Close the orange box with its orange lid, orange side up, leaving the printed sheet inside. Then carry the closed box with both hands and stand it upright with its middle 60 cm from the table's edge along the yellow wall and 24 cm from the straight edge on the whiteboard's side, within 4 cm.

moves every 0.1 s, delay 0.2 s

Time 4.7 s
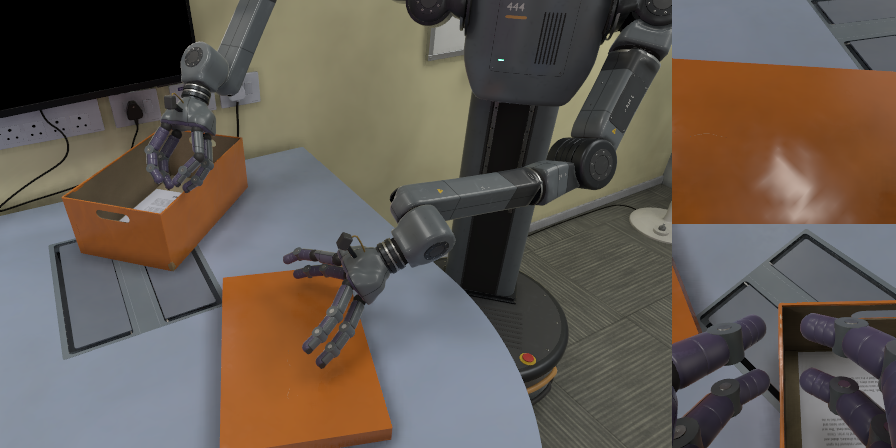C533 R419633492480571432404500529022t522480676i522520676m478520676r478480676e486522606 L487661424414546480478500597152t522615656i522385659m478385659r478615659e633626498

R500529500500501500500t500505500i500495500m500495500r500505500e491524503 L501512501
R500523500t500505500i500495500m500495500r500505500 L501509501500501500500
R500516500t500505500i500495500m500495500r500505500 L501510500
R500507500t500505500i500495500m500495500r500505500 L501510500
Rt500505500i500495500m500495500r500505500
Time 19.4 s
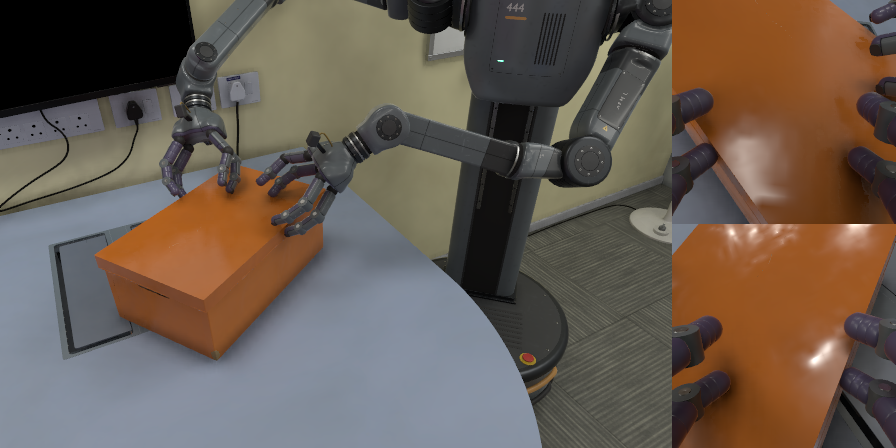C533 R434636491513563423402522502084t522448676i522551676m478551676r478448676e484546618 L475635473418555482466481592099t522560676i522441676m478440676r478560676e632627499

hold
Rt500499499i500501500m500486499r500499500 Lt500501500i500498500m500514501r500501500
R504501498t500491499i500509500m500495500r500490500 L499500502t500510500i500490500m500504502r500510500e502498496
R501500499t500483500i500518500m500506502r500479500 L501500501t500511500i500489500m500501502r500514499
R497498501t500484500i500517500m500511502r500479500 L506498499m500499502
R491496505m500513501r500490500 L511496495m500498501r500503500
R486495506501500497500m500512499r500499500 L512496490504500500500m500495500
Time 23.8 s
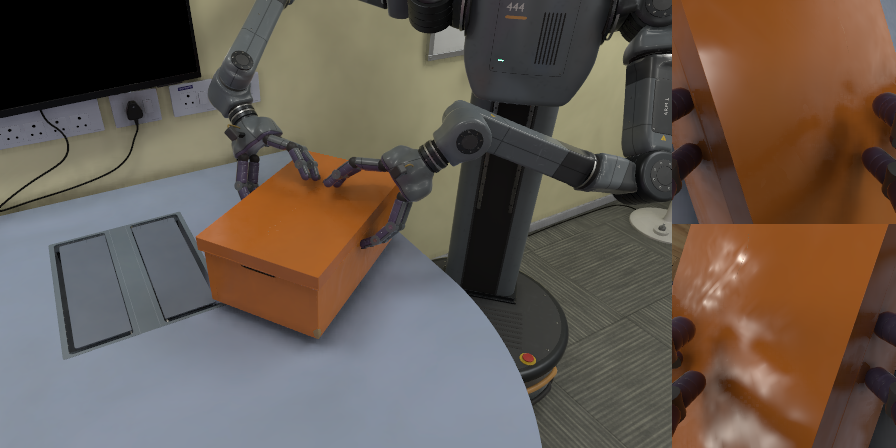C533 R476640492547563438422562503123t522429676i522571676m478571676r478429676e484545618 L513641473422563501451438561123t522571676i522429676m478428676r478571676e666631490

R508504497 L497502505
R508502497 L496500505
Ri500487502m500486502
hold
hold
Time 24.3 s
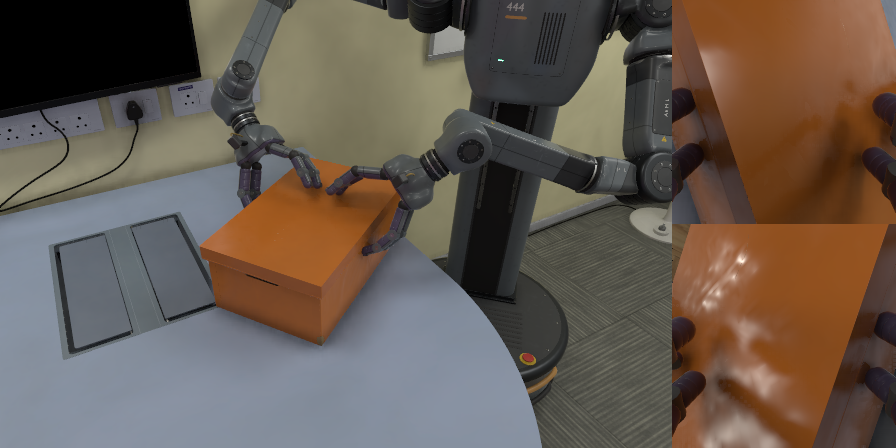C533 R477644492547563438422562503123t522429676i522571676m478571676r478429676e483546617 L513644474423563501451438561122t522571676i522430676m478430676r478571676e667632492

R506500497 L497499503
R503500498i500487501 L500498501
R498500499 L503498498
R493498500 L506496495i500510501m500511501e509498496
R488492502i500492501m500492501 L510492493i500507501e511496493
R485485502i500497501m500496500 L514485491i500503500m500504500
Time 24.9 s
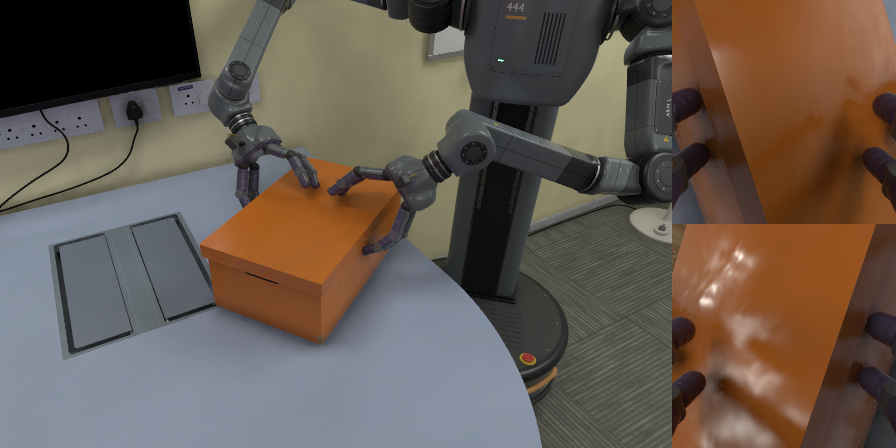C533 R475644493549562439422563502116t522429676i522565676m478565677r478429676e483546616 L515644472422563502451438561117t522571676i522435677m478435677r478571676e668632491

R484474499i500507500m500505499 L516474492i500494499m500495500
R485463494500500500500i500510499m500510499 L515465494i500490499m500490499
R486456488i500509499m500510499 L512458496i500491499m500490499
R489454485 L511455496m500493499e499487485
R490454484i500503499m500503499 L510455497e497485484
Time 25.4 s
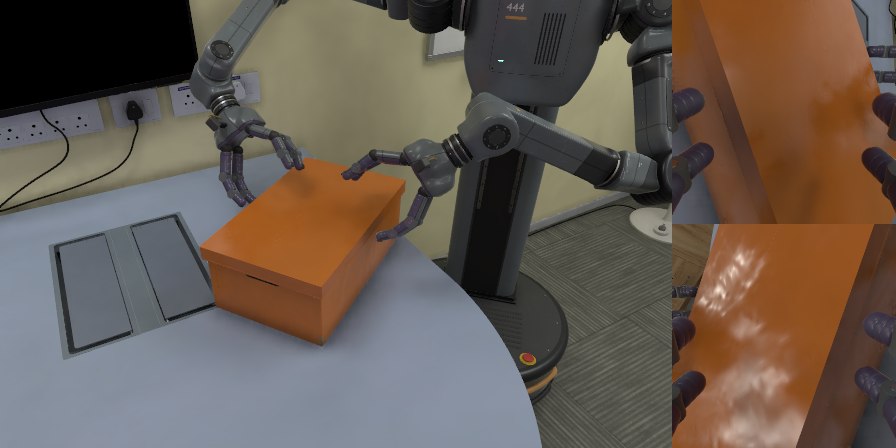C533 R467628490549561438423563501119t522429676i522568677m478568677r478429676e484546617 L522629469421561503453437561120t522571676i522432677m478433677r478571676e673629486

R490457485 L509459497e496487486
R492467488 L506468498
R495479493 L504479499
R497490496 L502490500
hold
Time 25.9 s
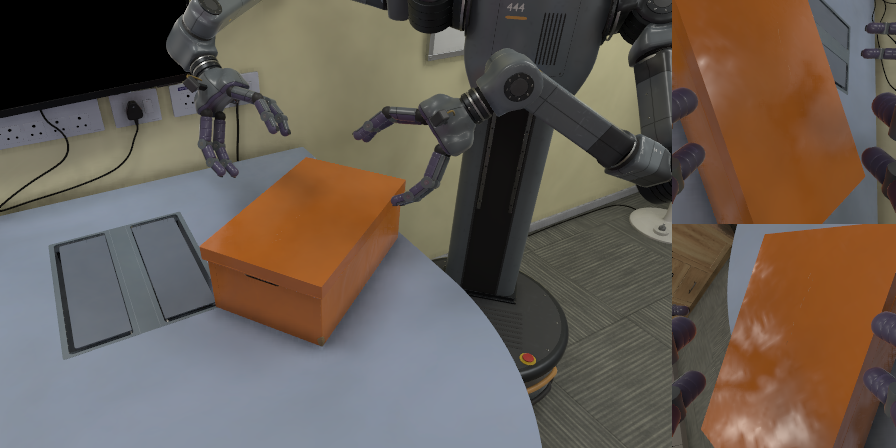C533 R462609484549562439423563501122t522430676i522571676m478570676r478429676e483546616 L527610467421561503453437561121t522571676i522430676m478430676r478571676e671623480

hold
hold
hold
hold
hold
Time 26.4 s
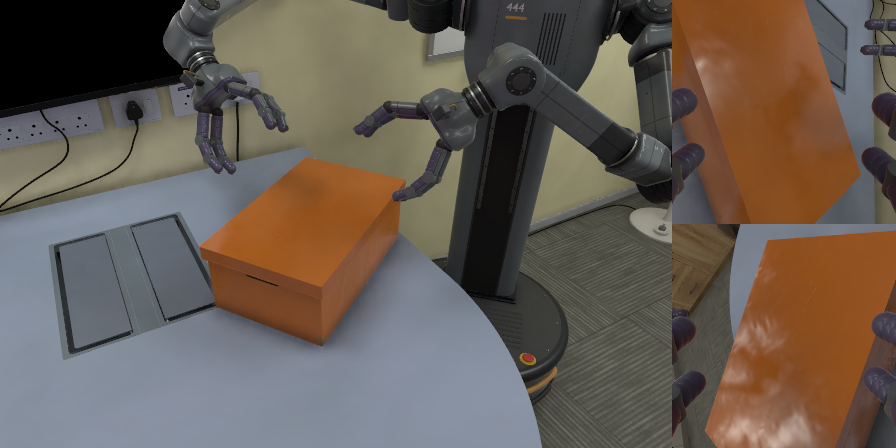C533 R462608483550561439423564501122t522430676i522571676m478570676r478429676e482546615 L527609467421561503453437561121t522571676i522430676m478430676r478571676e671623480

hold
hold
hold
hold
hold
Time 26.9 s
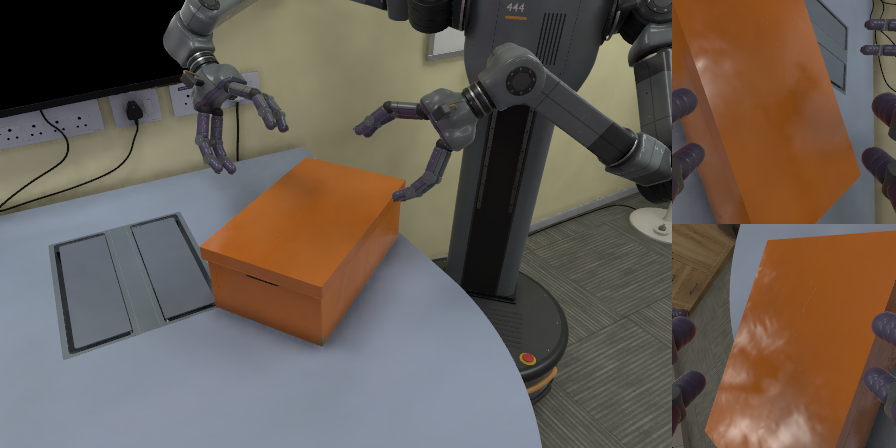C533 R462608483550561438423564501122t522430676i522571676m478570676r478429676e482546615 L527609467421561503453437561121t522571676i522430676m478430676r478571676e671623480

done
